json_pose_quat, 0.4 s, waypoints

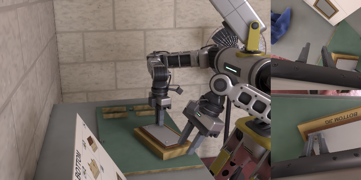R 361 -111 66, 1 0 -100, -19 98 0, 15. L 404 281 165, 39 -17 -90, 23 -93 28, 33. Base. Camera 718 1004 585, -21 -93 -31, -97 23 -2
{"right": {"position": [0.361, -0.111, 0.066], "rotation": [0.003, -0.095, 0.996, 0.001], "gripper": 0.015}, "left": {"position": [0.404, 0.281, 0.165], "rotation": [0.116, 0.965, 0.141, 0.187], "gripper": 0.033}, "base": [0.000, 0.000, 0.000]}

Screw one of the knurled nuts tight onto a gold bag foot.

{"right": {"position": [0.361, -0.110, 0.066], "rotation": [0.002, 0.346, 0.938, 0.003], "gripper": 0.000}}
